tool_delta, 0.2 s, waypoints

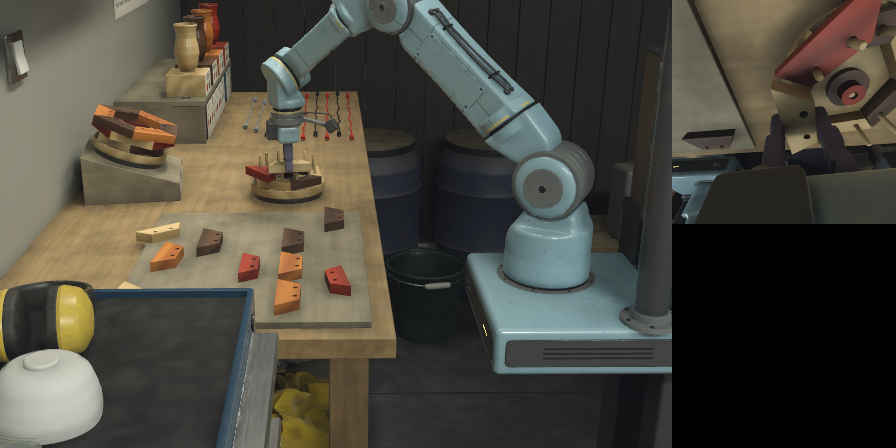R -100 516 1783, 1 100 1, -13 -1 99, 30. Camera 603, 0 34 94, 100 0 0

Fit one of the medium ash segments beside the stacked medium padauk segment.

R500500506500500500471
